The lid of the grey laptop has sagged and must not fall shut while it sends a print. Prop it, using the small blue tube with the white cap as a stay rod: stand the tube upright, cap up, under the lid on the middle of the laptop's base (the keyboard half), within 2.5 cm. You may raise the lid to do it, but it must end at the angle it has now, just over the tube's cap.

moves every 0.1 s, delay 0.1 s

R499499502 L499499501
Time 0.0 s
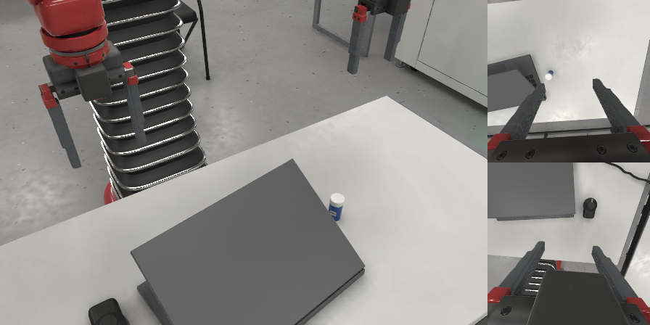C542 R451592357500600500414500449080e423530397 L555595422500600500586500552080e537533468

hold
L498499498499501500500
L496498493497501500500
L493498487496502501500
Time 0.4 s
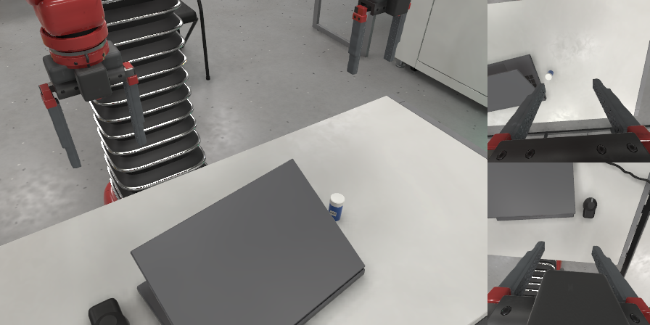C542 R451592357500600500414500449080e423530397 L555595422500600499586500551080e537533468

L491498481494503502500e499507493
L488498475492504502500e497509489
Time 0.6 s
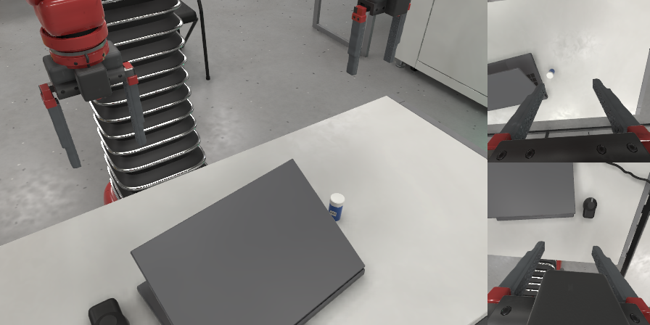C542 R451592357500600500414500449080e423530397 L554595419499600497587502550080e537534467

L485498470490505502500e496515488
Re504499499 L483499465488506502500e495517487
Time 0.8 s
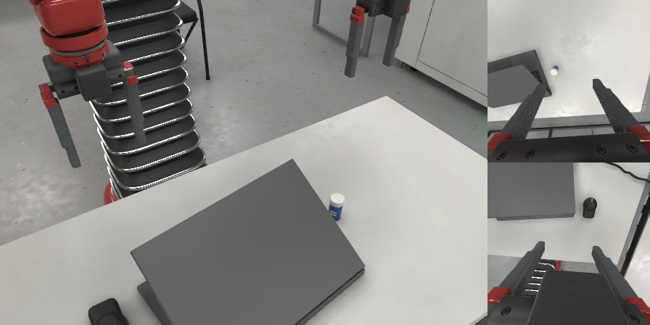C542 R450592357500600500414500449080e423530397 L552595414498600492588506548080e536536465

L480499461487506503500e494520486
Re503500499 L478501458485506503500e492524485
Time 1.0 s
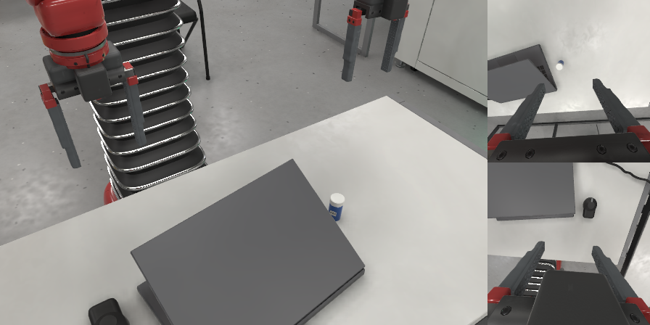C542 R451592357500600500414500449080e423530397 L550595410497599488589509545080e535539463

Re502500499 L477502457485506503500e490528484
Re503499499 L475504457484506503500e488533483
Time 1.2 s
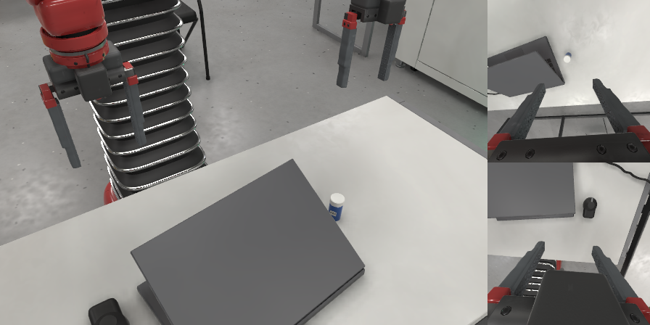C542 R450592357500600500414500449080e423530397 L547595403494598480590514542080e534542461

Re503498499 L474507458484505503500e485538483
R500499501 L474511460484504502500e482542484
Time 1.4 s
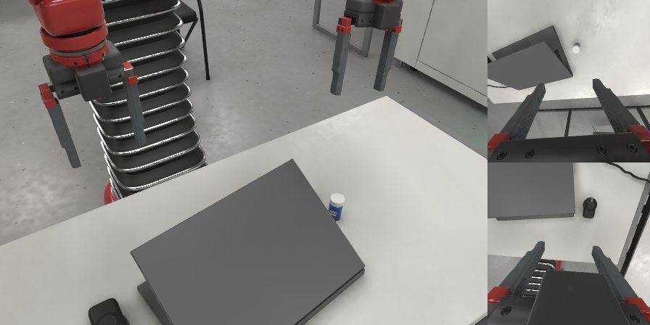C542 R450592357500600500414500449080e423530397 L542596395491595471591520536080e532548458

L474516462484504501500e479547485
L473520466485504500500e474551486
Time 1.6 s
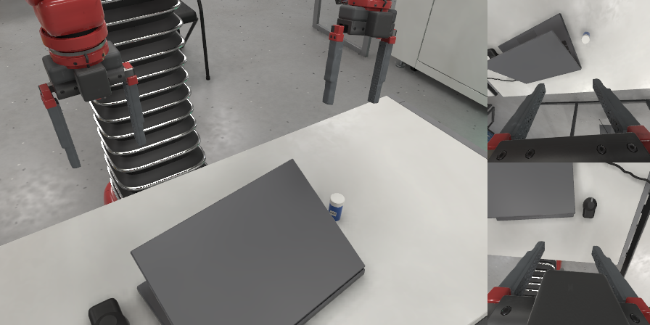C542 R451592356500600500414500449080e423530397 L539597390490593465592523533080e529554456

L473525471486504498500e472553488
L473529476487504496500e467557492
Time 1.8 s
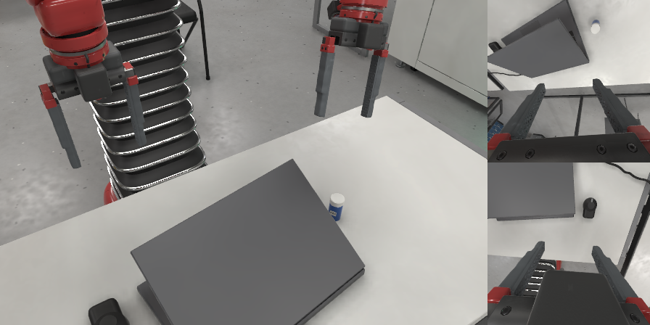C542 R451592356500600500414500449080e423530397 L535600384488590458592526529080e525562454

L477534483488505493500
L484539490489507488500
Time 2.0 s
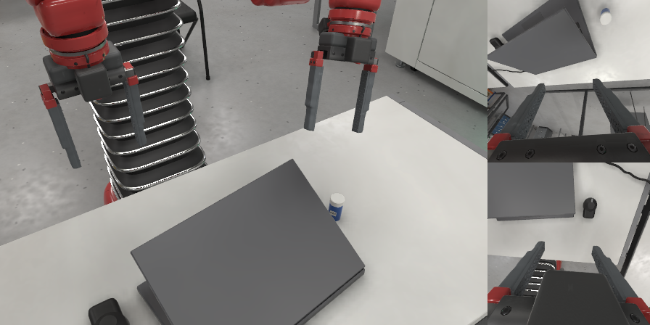C542 R451592356500600500414500449080e423530397 L531605380489587452593526526080e520571453

L497544497489511482500
L512547505490516474500
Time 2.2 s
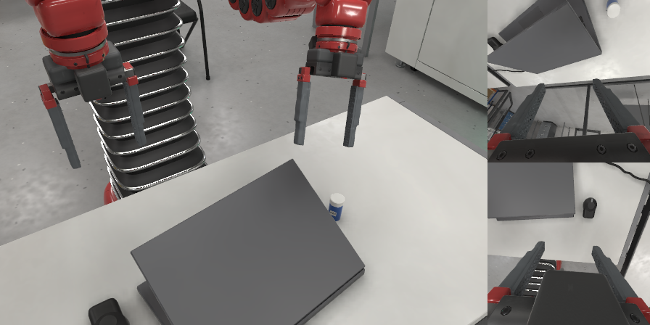C542 R451592356500600500414500449080e423530397 L529611379492585448595521521080e515580454

L528550515492521465500
L540549523495526457500
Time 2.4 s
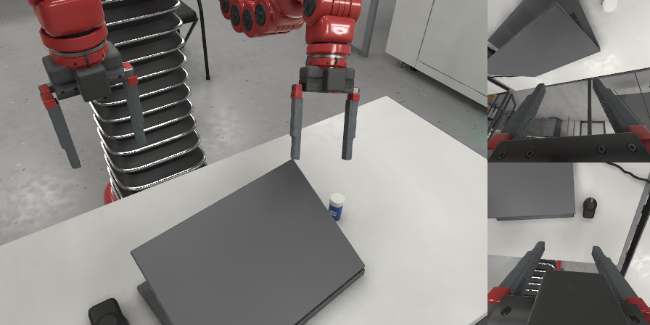C542 R450592356500600500414500449080e423530397 L531620380501582442600505508080e512589457

L547546529499530451500
L549539533502533447500
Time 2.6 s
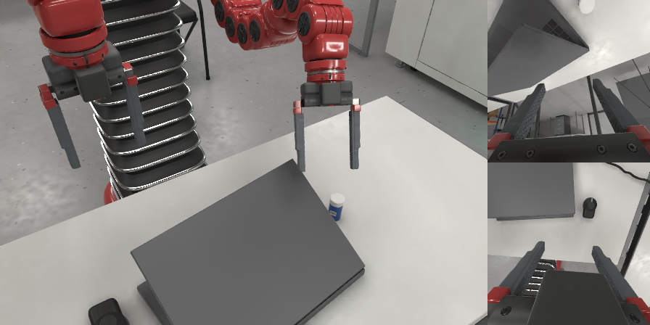C542 R450592356500600500414500449080e423530397 L538628384512579440598480494080e511599463

L547533536506534445500
L541526537509535445500e502541548
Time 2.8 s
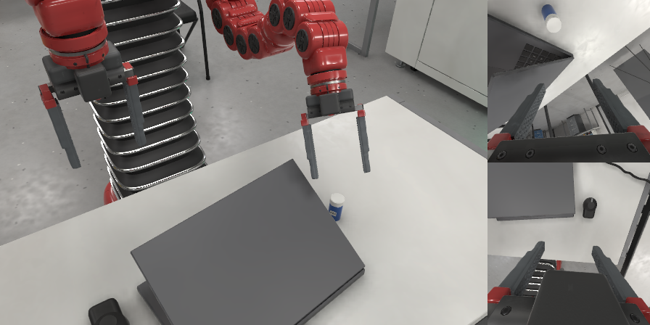C542 R451592356500600500414500449080e423530397 L546634389523575438586454476080e511606470

L535519536513535445500e500535546
L527514533515535445500e499531544
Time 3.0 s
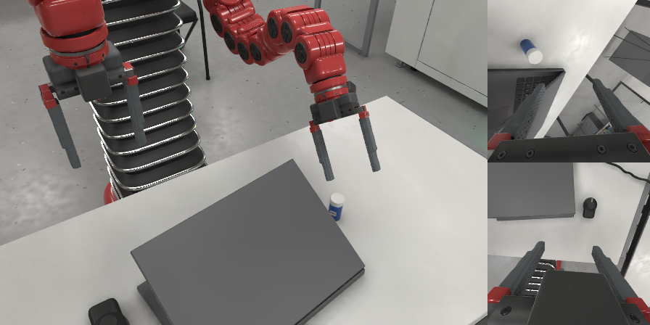C542 R451592356500600500414500449080e424530397 L552637394533571437563434459080e511612478

L519511530517535446500e499527544
L511505526518535447500e499522543
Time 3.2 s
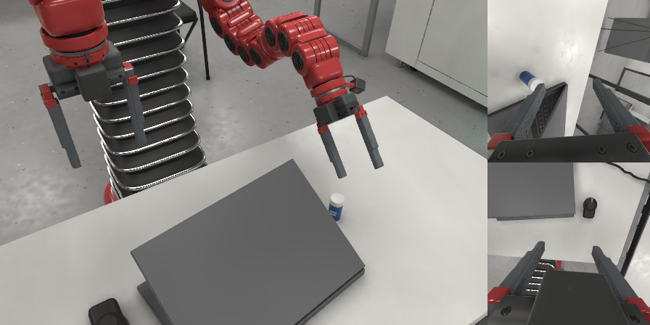C542 R451592356500600500414500449080e424530397 L555640399541565437533424444080e511616485

L504503523518535449500e500518541
L497501520519534451500e498515538
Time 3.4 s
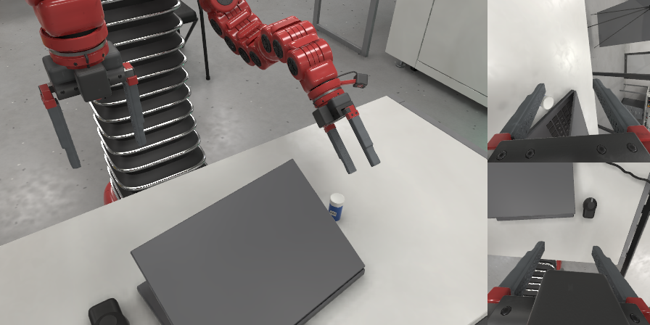C542 R451592356500600500414500449080e424530397 L556640402545561435509425435080e511619491

L492499516518532454500e498512536
L486499513518531457500e497510532
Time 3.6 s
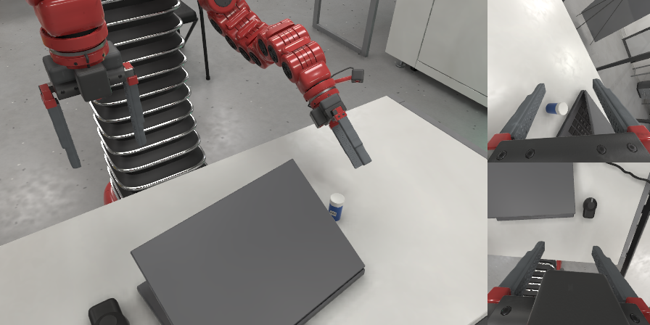C542 R451592356500600500414500449080e424530397 L556640405548556433478433429080e510621497

L483499510516529461500e499507529
L481500509515526464500e499505527
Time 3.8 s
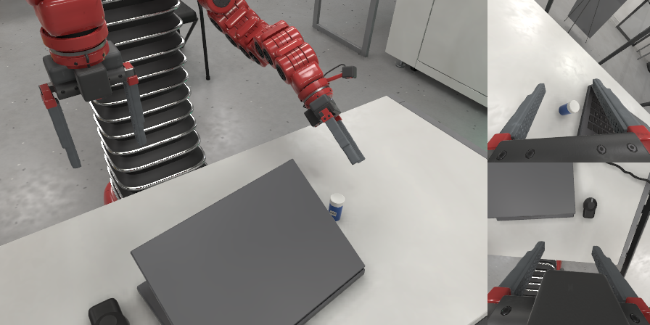C542 R451592356500600500414500449080e424530397 L553640407549551430452449429080e510623502

L479501508513524468500e499504524
L479500506511521472500e500502520
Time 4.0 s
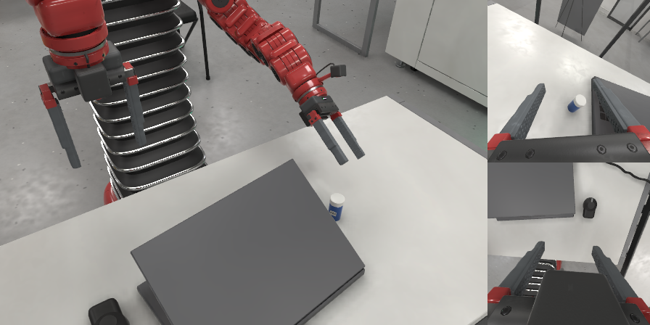C542 R451592356500600500414500449080e424530397 L550640408549547426431469435080e510623506

L479501505510519476500e499502517
L481500503508516480500e500501513
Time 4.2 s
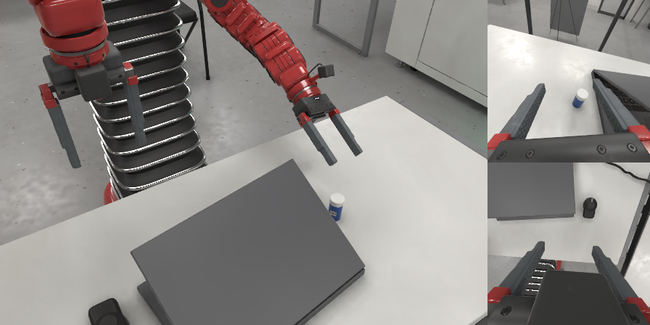C542 R451592356500600500414500449080e424530397 L546641409547545424421484441080e510624509

L485499502506513485500e500501509
L489500502504509489500
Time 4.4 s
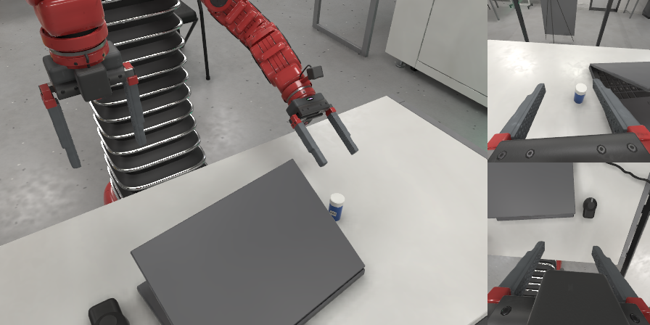C542 R451592356500600500414500449080e424530397 L543641409545543422415494447080e509624511

hold
hold
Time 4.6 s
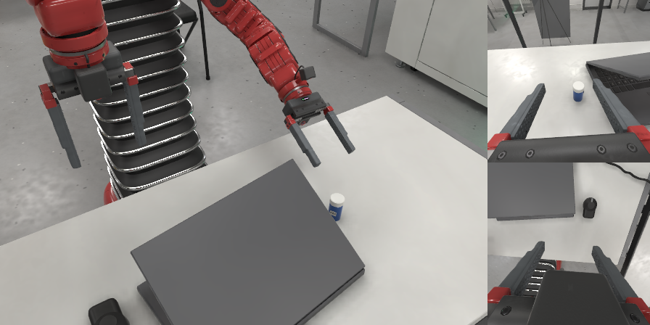C542 R451592356500600500414500449080e424530397 L542641410544542421413499451080e509624512

hold
L499499501
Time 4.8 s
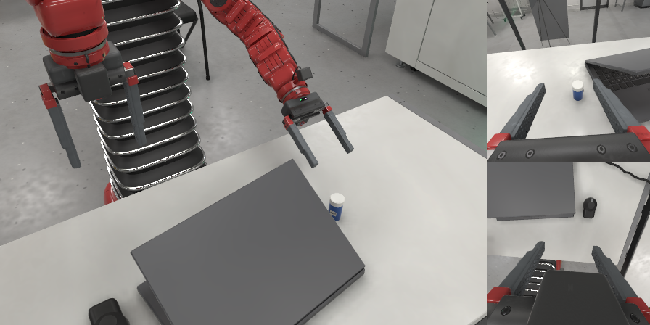C542 R451592356500600500414500449080e424530397 L542641410544542421413500451080e509624512

hold
hold
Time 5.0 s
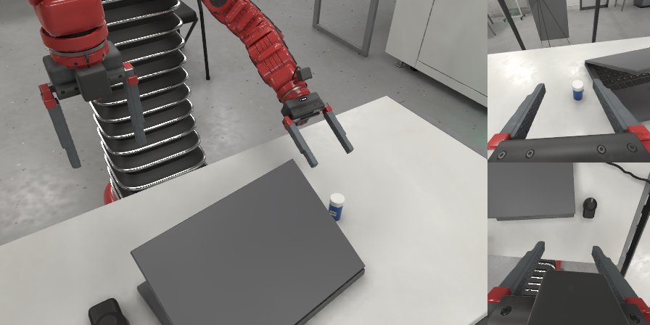C542 R451592356500600500414500449080e424530397 L542641410544542421413500451080e509624512

hold
hold
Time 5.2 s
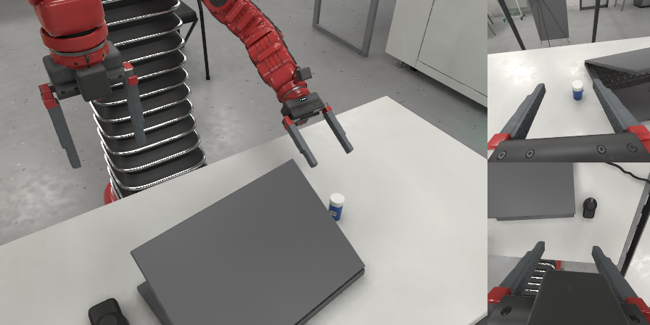C542 R451592356500600500414500449080e424530397 L542641410544542421413500451080e509624512

L500498502
hold
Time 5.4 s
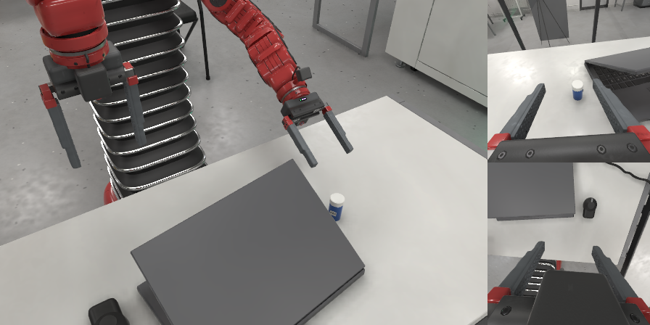C542 R451592356500600500414500449080e424530397 L542641410544542421413500451080e509624513

hold
hold
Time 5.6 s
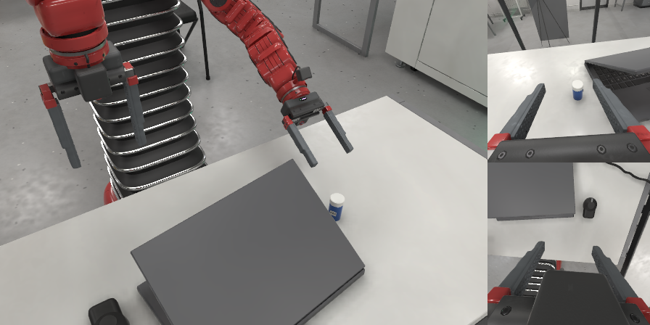C542 R451592356500600500414500449080e424530397 L542641410544542421413500451080e509624513

L499506497
L498514491
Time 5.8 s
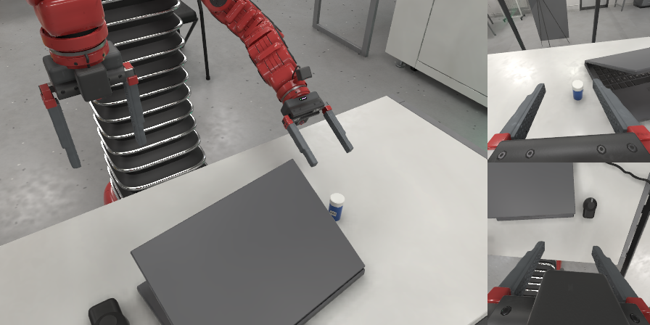C542 R451592356500600500414500449080e424530397 L542641410544542421413500451080e509624513

L498528480
L498538472
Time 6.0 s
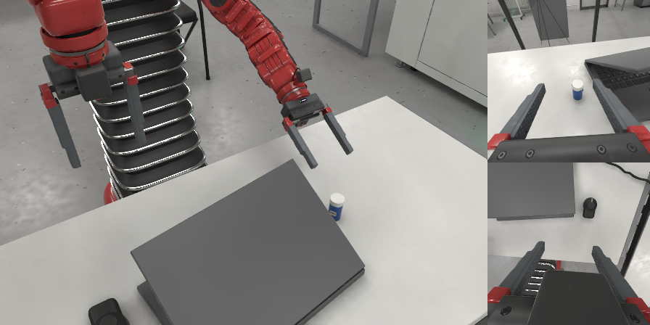C542 R451592356500600500414500449080e424530397 L542644408544542421413500451080e508626511

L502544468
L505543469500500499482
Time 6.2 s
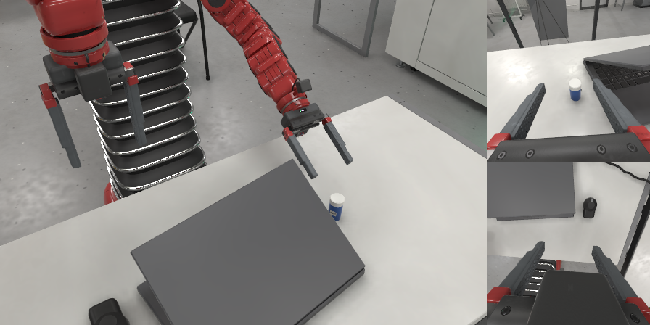C542 R451592356500600500414500449080e424530397 L542652402544542421413499451080e506629506

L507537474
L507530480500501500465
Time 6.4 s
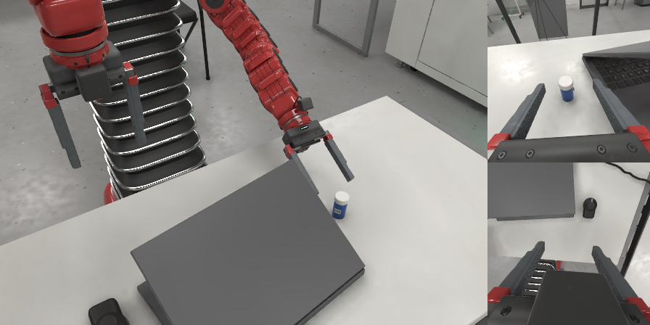C542 R451592356500600500414500449080e424530397 L544658397544542421413500451070e505631501

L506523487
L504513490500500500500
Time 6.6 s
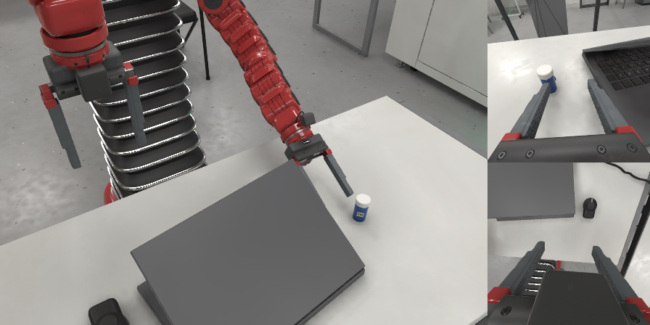C542 R451592356500600500414500449080e424530397 L545663395544542421413500452045e504632498

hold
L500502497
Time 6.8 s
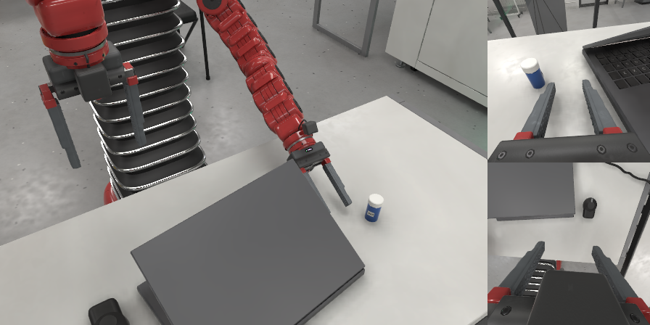C542 R451592356500600500414500449080e424530397 L545664394544542421413500451045e504632497

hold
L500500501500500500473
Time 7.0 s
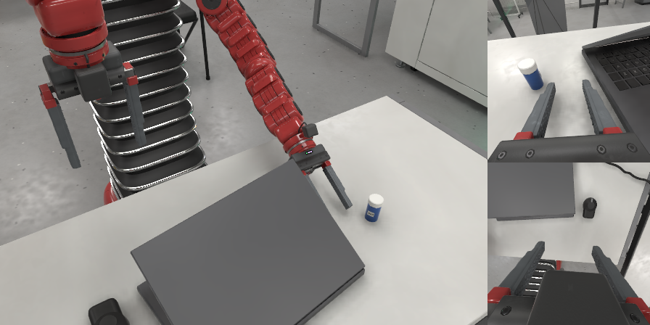C542 R450592356500600500414500449080e424530397 L545664393544542421413500451045e504633496

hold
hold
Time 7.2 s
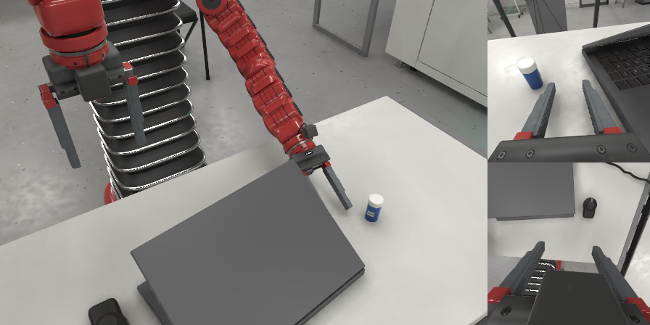C542 R450592356500600500414500449080e424530397 L545664393544542421413500451044e504633496

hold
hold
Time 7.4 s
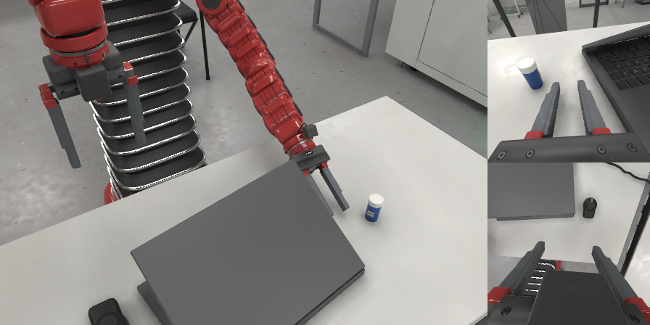C542 R451592356500600500414500449080e424530397 L545664393544542421413500451018e504633496

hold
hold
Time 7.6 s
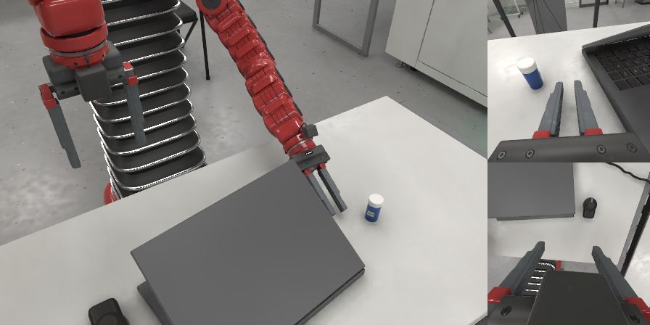C542 R451592356500600500414500449080e424530397 L545664393544542421413500451018e504633496

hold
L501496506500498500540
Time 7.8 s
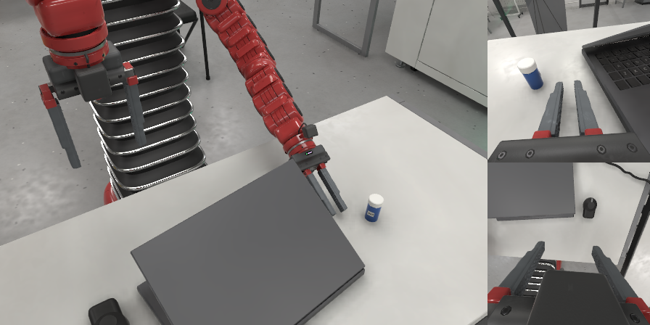C542 R451592356500600500414500449080e424530397 L545664393544542421413500451018e504633496

L504494512500495500540
L507491520500493500540e493505509
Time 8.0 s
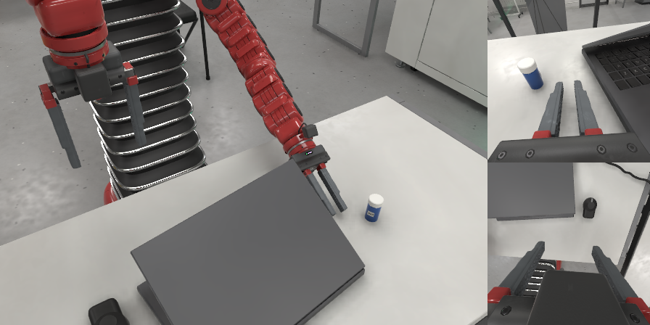C542 R451592356500600500414500449080e424530397 L546664394545542421413500450025e503633497

L511490523500491500540
L515489525500489500533
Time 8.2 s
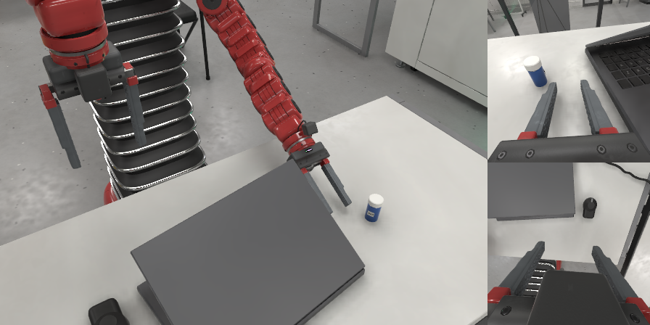C542 R451592356500600500414500449080e424530397 L546663397548542423415500447054e502634499

L519491523500488500500
L523493515499489500500
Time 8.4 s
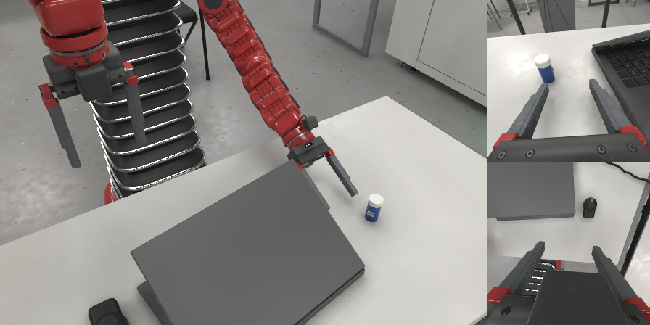C542 R451592356500600500414500449080e424530397 L549662402553543427419500441080e501634501

L526497506499489500500
L525501495500491500500
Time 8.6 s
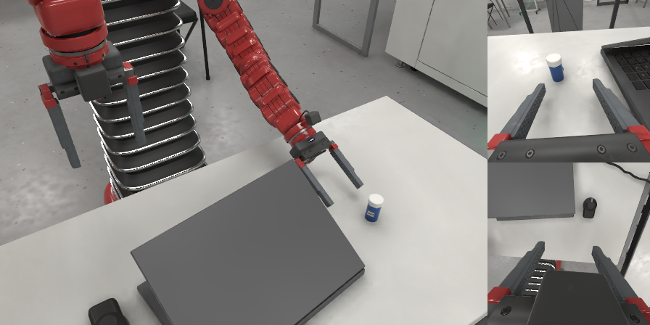C542 R450592356500600500414500449080e424530397 L552661403556543429422500438080e501634500

L523502487500493500500
L521504482
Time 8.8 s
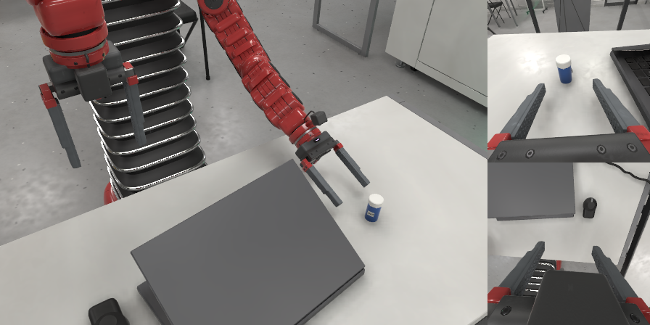C542 R451592356500600500414500449080e424530397 L557661402560542432425500433080e501634496

L520506481500498500484
L518504481
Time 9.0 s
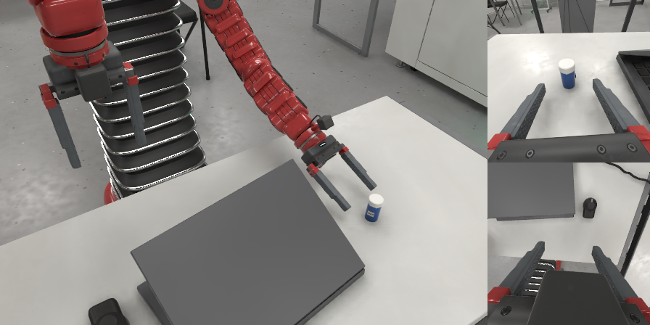C542 R451592356500600500414500449080e424530397 L561662398561542433427500432080e502633492

L515505484500499500465
L511503487
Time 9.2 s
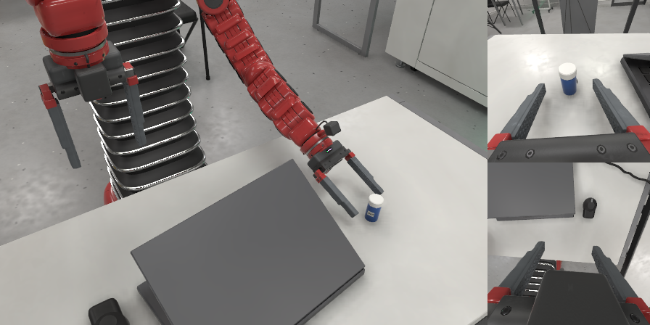C542 R451592356500600500414500449080e424530397 L563663396561542433427500432065e503632488

L508503491
hold
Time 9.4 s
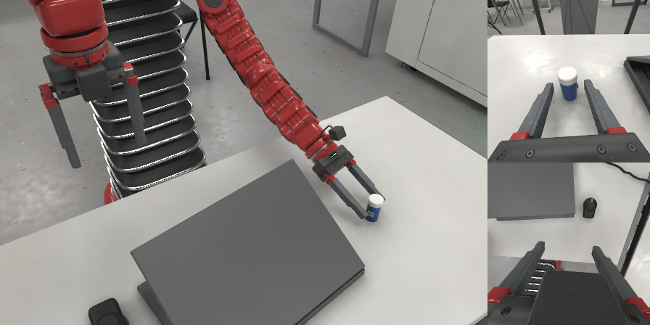C542 R451592356500600500414500449080e423530397 L565664394562542434427500431045e503631485

hold
hold
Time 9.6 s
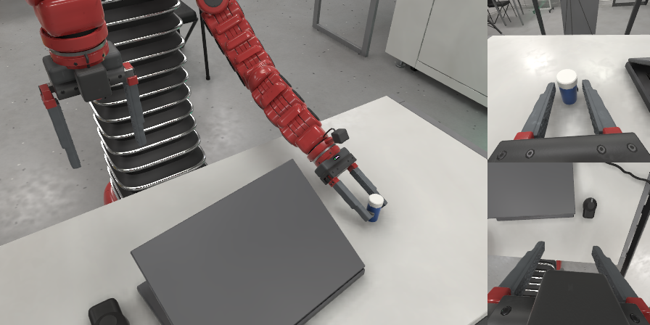C542 R451592356500600500414500449080e423530397 L565664393562542434427500431045e503631484

L500499501500501500473
hold
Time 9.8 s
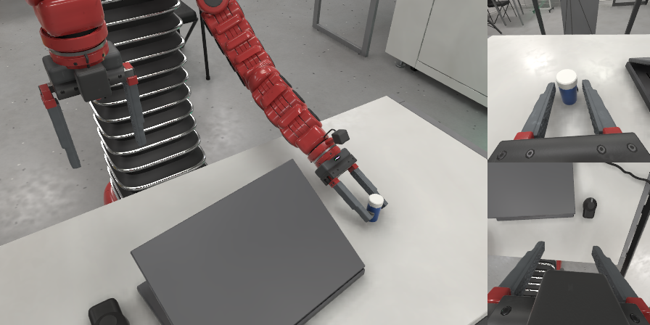C542 R451592356500600500414500449080e423530397 L565665393562542434427500432045e503631484

hold
hold
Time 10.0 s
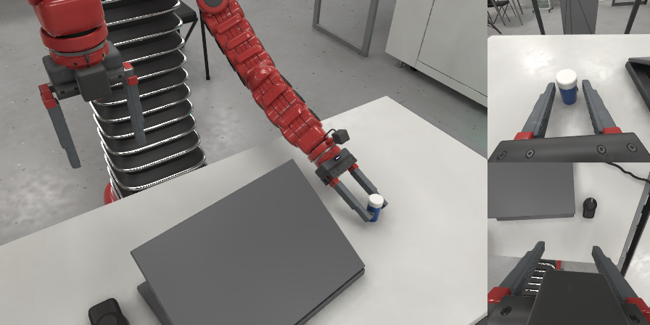C542 R451592356500600500414500449080e424530397 L565665393561542433427500432036e503631485

hold
hold
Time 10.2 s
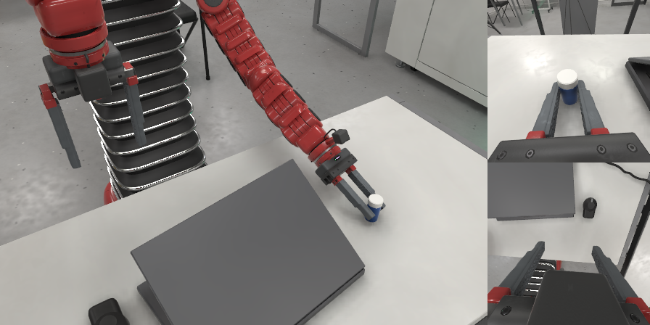C542 R451592356500600500414500449080e424530397 L565665393561542433427500432026e503631485

hold
hold
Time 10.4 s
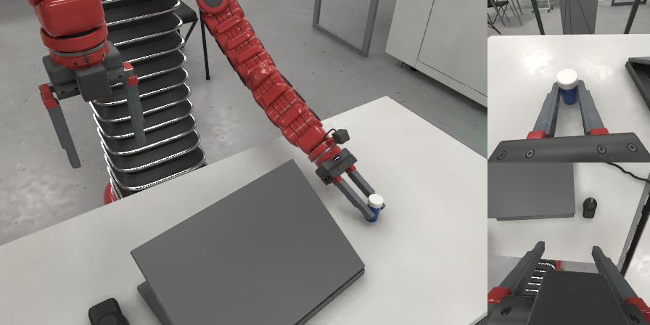C542 R451592356500600500414500449080e424530397 L565665393561542433427500432026e503631485

L498490502
L492482503
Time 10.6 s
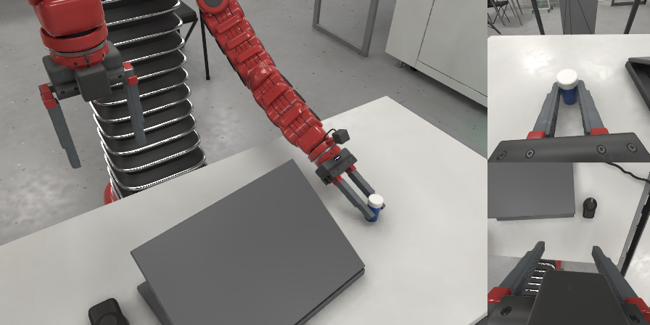C542 R451592356500600500414500449080e424530397 L565664393561542434427500432026e503631485

L475475505500501500500
L456474507500503499500
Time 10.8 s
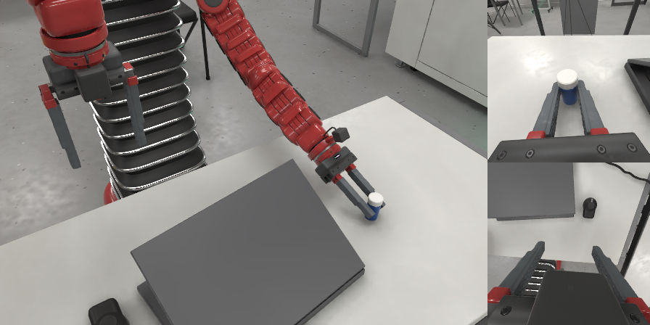C542 R451592356500600500414500449080e424530397 L563661394561543433426500432026e503630486

L438478506500504500500e472508516
L428483503500505500500
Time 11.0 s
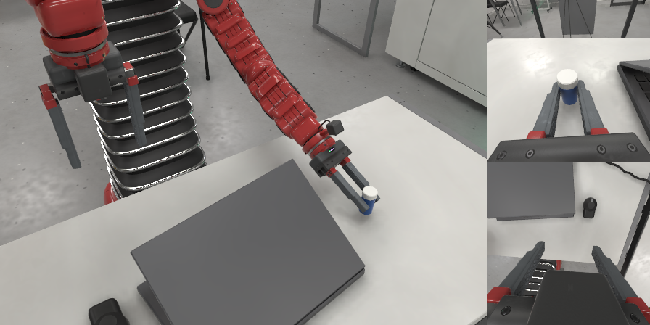C542 R451592356500600500414500449080e424530397 L555657395560543432425500434026e500631490

L423489499500505500500
L422493495499505500500
